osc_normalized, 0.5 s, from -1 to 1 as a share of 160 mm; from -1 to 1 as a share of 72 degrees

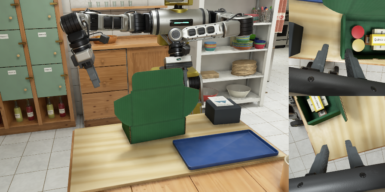R 532 -413 1040, 1 28 -96, 100 2 1, 35. L 410 -79 966, 36 3 -93, -2 -100 -4, 35. Base. Camera 1385 -342 1302, -93 11 -36, 12 99 -3

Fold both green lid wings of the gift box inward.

[0.200, 0.361, -0.091, -0.053, 0.001, 0.114, 0.36, 0.152, 0.079, 0.236, 0.009, 0.030, -0.277, 0.36, 0.000, 0.000, 0.000]
